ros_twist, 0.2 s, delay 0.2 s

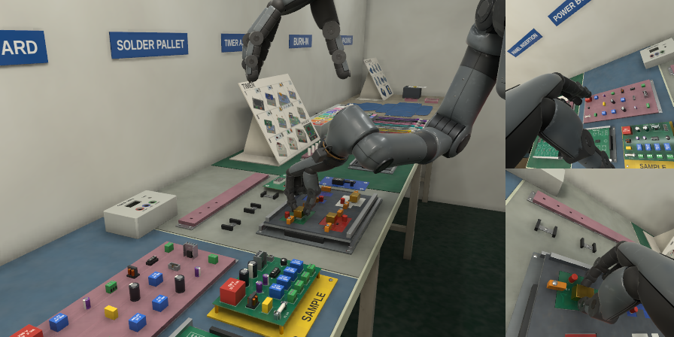R 493 -158 45, 3 0 -100, 66 -75 2, 4, tips 16 32 123, 25 61 125, 6 45 63, -14 43 57. L 534 139 363, 0 0 -100, -100 0 0, 96, tips 17 13 122, 29 -106 123, 6 -107 125, -18 -107 121. Base. Camera 582 706 401, 2 -96 -30, -100 -2 -1

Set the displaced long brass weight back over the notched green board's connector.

right_twist: {linear: {x: 0.000, y: 0.000, z: 0.000}, angular: {x: 0.00, y: 0.00, z: 0.00}}
right_gripper: {position: 0.007}
right_thumb: {thumb_x: -0.024, thumb_y: -0.103, thumb_z: 0.031}
right_index: {index_x: 0.010, index_y: 0.106, index_z: 0.042}
right_middle: {middle_x: 0.000, middle_y: 0.000, middle_z: 0.000}
right_ring: {ring_x: 0.000, ring_y: 0.000, ring_z: 0.000}
left_twist: {linear: {x: 0.000, y: 0.000, z: 0.000}, angular: {x: 0.00, y: 0.00, z: 0.00}}
left_gripper: {position: 0.096}
left_thumb: {thumb_x: 0.000, thumb_y: 0.000, thumb_z: 0.000}
left_index: {index_x: 0.000, index_y: 0.000, index_z: 0.000}
left_middle: {middle_x: 0.000, middle_y: 0.000, middle_z: 0.000}
left_ring: {ring_x: 0.000, ring_y: 0.000, ring_z: 0.000}
cmd_vel: {linear: {x: 0.000, y: 0.000}, angular: {z: 0.00}}
